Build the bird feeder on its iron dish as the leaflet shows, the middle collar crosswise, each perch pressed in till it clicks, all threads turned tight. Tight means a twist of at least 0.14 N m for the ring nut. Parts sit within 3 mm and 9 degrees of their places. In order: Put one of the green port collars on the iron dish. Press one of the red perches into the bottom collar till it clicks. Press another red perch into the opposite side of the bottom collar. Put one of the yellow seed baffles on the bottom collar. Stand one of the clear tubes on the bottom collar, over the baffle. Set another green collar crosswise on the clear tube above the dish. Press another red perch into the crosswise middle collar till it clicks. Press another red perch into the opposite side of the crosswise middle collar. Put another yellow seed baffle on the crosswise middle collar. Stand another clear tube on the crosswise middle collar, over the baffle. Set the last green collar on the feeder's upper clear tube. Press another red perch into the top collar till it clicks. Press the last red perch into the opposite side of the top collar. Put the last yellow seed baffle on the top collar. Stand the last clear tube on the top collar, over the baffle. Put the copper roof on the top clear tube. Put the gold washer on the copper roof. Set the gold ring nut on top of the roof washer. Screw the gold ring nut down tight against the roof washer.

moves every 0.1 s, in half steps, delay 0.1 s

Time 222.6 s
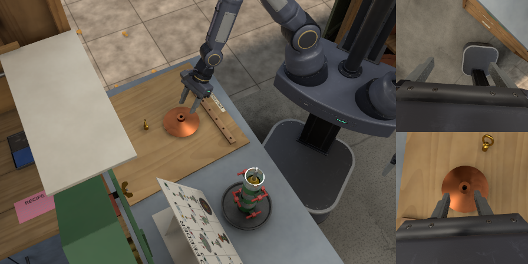C559 R487804463462586467434501575048e534683508 L642754362500600500415500553110e686669421

R495512498500502500500
hold
hold
hold
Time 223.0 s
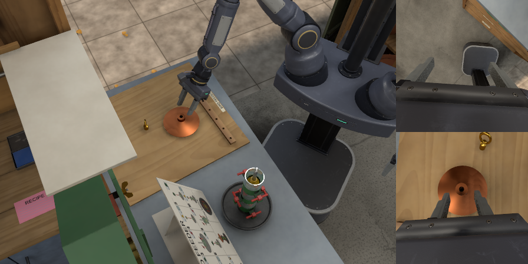C559 R486807463462587467435501576048e531685507 L642754362500600500415500553110e686669421

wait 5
R499508496
R493520492
R486532486
R484538485
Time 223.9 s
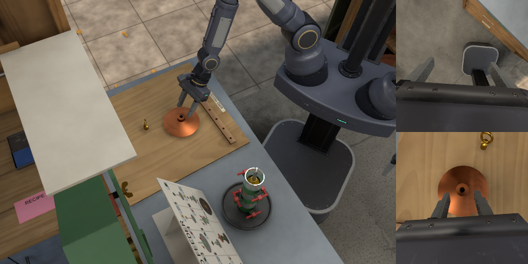C559 R485809462462587467435501576048e529687506 L642754362500600500415500553110e686669421

R487532488
R492520495501500502460
R497510497501500502460
R500504500500500500460
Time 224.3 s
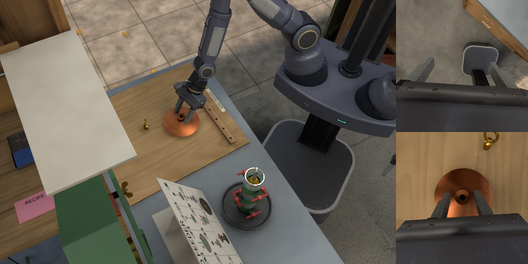C559 R482815459462587467435500576048e523692502 L641754362500600500415500553110e686669421

hold
R501498502500500500460
hold
hold
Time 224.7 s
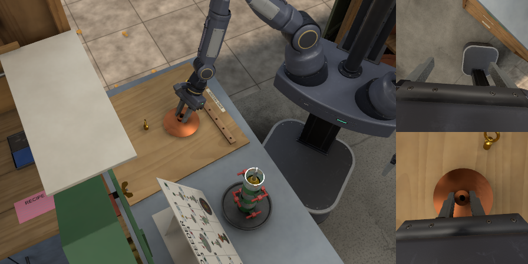C559 R482816459462587468435500576029e523693502 L642754362500600500415500553110e686669421

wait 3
R503484501
R504468499
R508442493500496500500
R515424484500492500500
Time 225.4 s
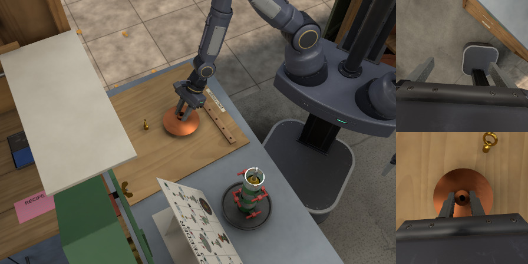C559 R482812458462587468435500576029e525691502 L641754362500600500415500553110e686669421

R524416463500484500500
R537418445500474500500
R545426434500470500500
R547426431498468501500
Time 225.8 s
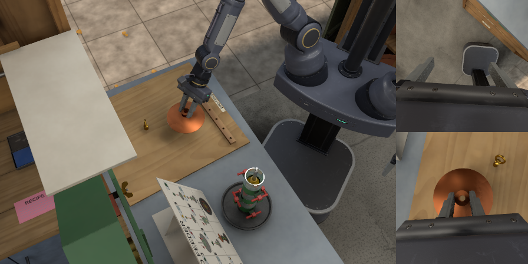C559 R488796450467587463425500566029e536680502 L642754362500600500415500553110e686669421

R550424428498466501500
R550424430500466500500
R549426432500468500500e536480499
R548424428500468500500
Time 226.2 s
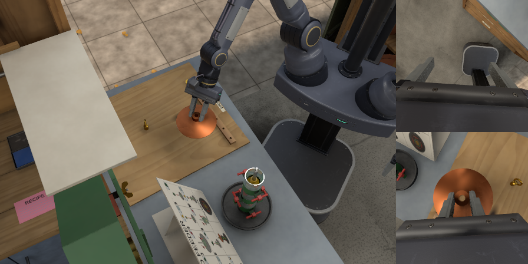C559 R498780435477587456411500547029e545674503 L642754362500600500415500553110e686669421

R548426430500468500500
R547426433498468501500
R547426433498468501500
R549426432500468500500
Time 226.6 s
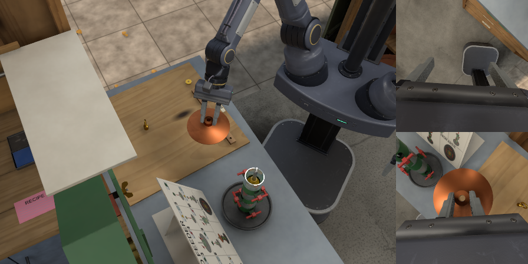C559 R508765420487587452403500525029e551671503 L642754362500600500415500553110e686669421

R549428432500468500500
R551424431497466499500
R550426434497468499500
R549428432500468500500
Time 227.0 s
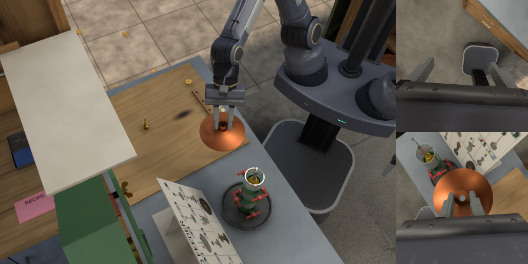C559 R518750406500587450400500501029e551671501 L642754362500600500415500553110e686669421

R553440424500472500500
R555456419498478501500
R558478416498488501500
R556494417
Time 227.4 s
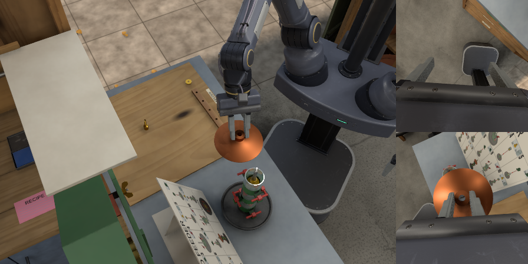C559 R529739390508587451401500483029e550673493 L642754362500600500415500553110e686669421

R550504428500498500500
R540506442
R526504462
R517502478
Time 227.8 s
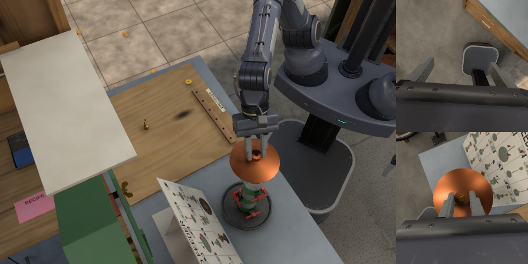C559 R538740375509587451402500482029e550675480 L642754362500600500415500553110e686669421

R507498491
hold
hold
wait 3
R500498504
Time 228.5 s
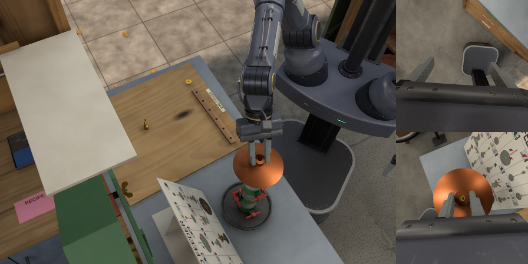C559 R540740373509587451402500482029e550676477 L642754362500600500415500553110e686669421

hold
R500498504
hold
hold
R501508502
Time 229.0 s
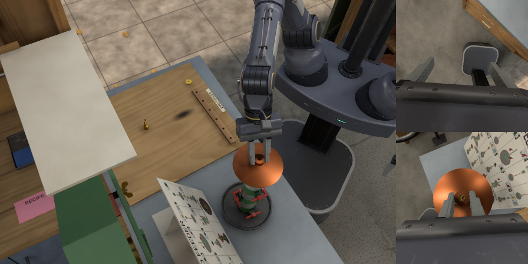C559 R539740373509587451402500482029e550676478 L642754362500600500415500553110e686669421

R501520502
R501528504
R501528504
R501530504
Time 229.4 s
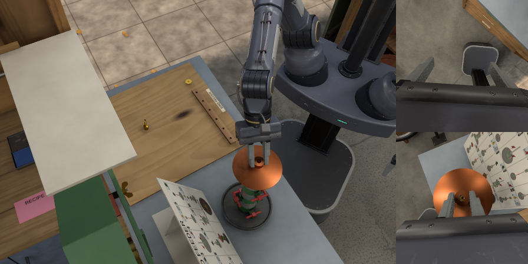C559 R539745373509587451402500482029e550676477 L642754362500600500415500553110e686669421

R499532503
R501536502
R501536502
R501534504
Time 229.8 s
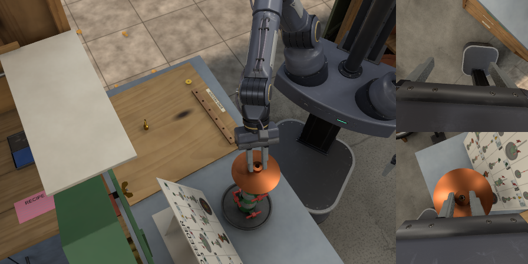C559 R539753373509587451402500482029e549678476 L642754362500600500415500553110e686669421

R501528502
R501522502
R501518502500500500516
R501510502
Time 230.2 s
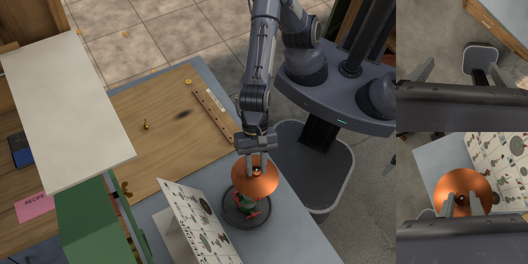C559 R539759373509587451402500482029e548679474 L642754362500600500415500553110e686669421

hold
hold
hold
hold
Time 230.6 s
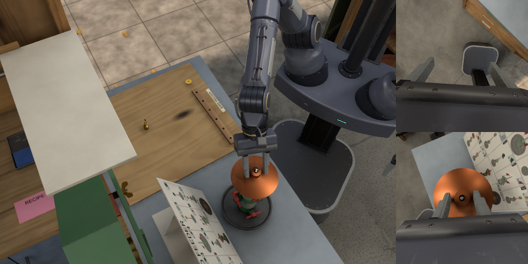C559 R539760373509587451402500482045e547679474 L642754362500600500415500553110e686669421

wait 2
R500486511
R497472520
R494458534500502500500
R492456546500504500496
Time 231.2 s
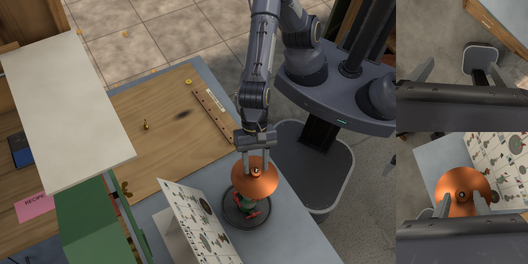C559 R539756376509587451402500482045e548678476 L642754362500600500415500553110e686669421

R483474558503508501500
R476502567506516500500
R468526580509524501500
R465538593511530500500
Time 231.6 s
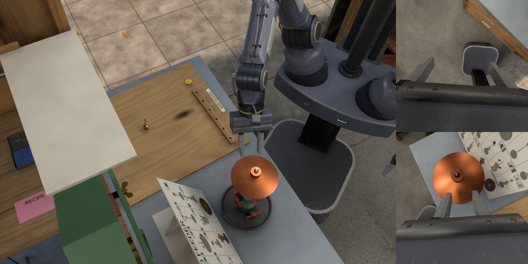C559 R535753388505588453400500490041e550674486 L642754362500600500415500553110e686669421

R462544602513532499500
R458544604513534499500
R458546604513534499500
R461546605512534498500
